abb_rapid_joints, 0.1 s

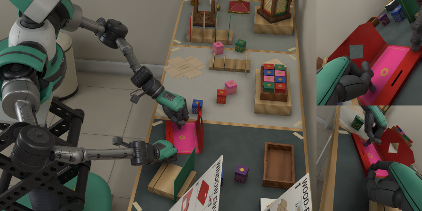R joints 102 77 -121 108 128 -23 -59, 475 -238 6, 13 17 -98, 55 81 21, 0, tips 33 78 95, 29 110 121, 6 40 64, -10 37 59, -22 37 54. L joints 60 26 -75 104 15 -60 57, 530 -60 14, 23 -12 -97, -88 41 -26, 0, tips 36 -82 88, 17 -49 125, 6 -44 74, -10 -40 66, -22 -38 60. Torso joints 217. Base. Camera 507 -1488 1262, -3 78 -63, 100 2 -2
T_ROB_R: MoveAbsJ [102.1,77.0,-120.5,108.3,127.7,-23.3,-59.1], vmax, fine, tool0;
T_ROB_R: g_MoveTo 0.0;
T_ROB_R: Set_thumb [33.1,78.3,94.6];
T_ROB_R: Set_index [28.9,110.0,121.1];
T_ROB_R: Set_middle [5.7,40.3,63.7];
T_ROB_R: Set_ring [-9.6,37.4,58.5];
T_ROB_R: Set_little [-21.9,37.4,54.4];
T_ROB_L: MoveAbsJ [60.5,26.0,-74.9,103.6,15.0,-60.1,56.8], vmax, fine, tool0;
T_ROB_L: g_MoveTo 0.0;
T_ROB_L: Set_thumb [36.3,-82.1,88.0];
T_ROB_L: Set_index [17.1,-48.6,124.7];
T_ROB_L: Set_middle [6.1,-43.5,74.2];
T_ROB_L: Set_ring [-9.9,-40.1,66.5];
T_ROB_L: Set_little [-21.9,-38.3,60.2];
Set_torso [216.7];
Set_base [0.0,0.0,0.0];

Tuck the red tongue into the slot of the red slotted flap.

T_ROB_R: MoveAbsJ [101.9,76.3,-120.4,107.5,128.1,-23.4,-59.1], vmax, fine, tool0;
T_ROB_R: Set_thumb [33.2,77.8,95.1];
T_ROB_R: Set_index [28.6,108.5,121.3];
T_ROB_R: Set_middle [5.6,39.6,63.8];
T_ROB_R: Set_ring [-9.7,37.4,58.4];
T_ROB_R: Set_little [-21.6,37.6,54.1];
T_ROB_L: MoveAbsJ [60.1,25.6,-75.5,102.3,15.2,-59.8,56.6], vmax, fine, tool0;
T_ROB_L: Set_thumb [35.0,-82.9,87.2];
T_ROB_L: Set_index [17.5,-45.5,123.8];
T_ROB_L: Set_middle [5.9,-43.6,74.4];
T_ROB_L: Set_ring [-9.9,-40.1,66.4];
T_ROB_L: Set_little [-22.1,-38.3,60.6];
Set_base [0.0,0.1,0.0];
